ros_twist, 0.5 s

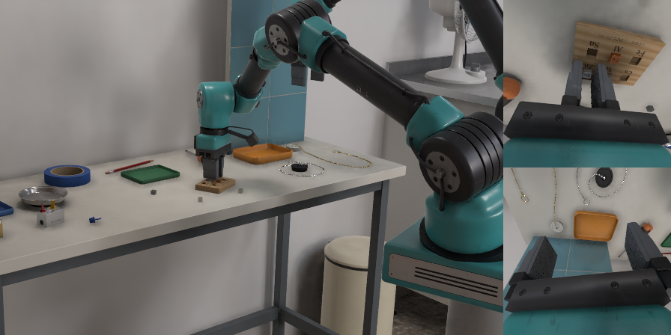R 636 -337 242, 0 0 -100, 0 100 0, 94. L 734 -44 28, -1 0 -100, -15 99 0, 16. Camera -407 1624 622, 50 -82 -27, -85 -53 4

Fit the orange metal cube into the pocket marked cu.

right_twist: {linear: {x: 0.000, y: 0.000, z: 0.000}, angular: {x: 0.00, y: 0.00, z: 0.00}}
right_gripper: {position: 0.094}
left_twist: {linear: {x: 0.000, y: 0.000, z: 0.014}, angular: {x: 0.00, y: 0.00, z: 0.00}}
left_gripper: {position: 0.016}
